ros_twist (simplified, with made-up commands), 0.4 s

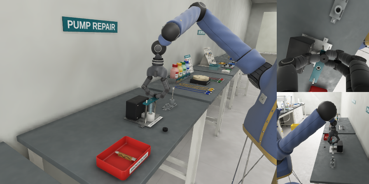R 695 -85 947, 0 0 -100, -98 19 0, 12, tips 0 -18 157, 15 17 159, -15 15 159. Camera 715 891 1289, 7 -95 -31, -99 -9 4

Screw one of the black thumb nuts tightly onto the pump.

twist: {linear: {x: -0.004, y: -0.004, z: 0.000}, angular: {x: 0.01, y: 0.00, z: -1.81}}
gripper: {position: 0.000}
thumb: {thumb_x: 0.000, thumb_y: 0.000, thumb_z: 0.000}
index: {index_x: 0.000, index_y: 0.000, index_z: 0.000}
middle: {middle_x: 0.000, middle_y: 0.000, middle_z: 0.000}
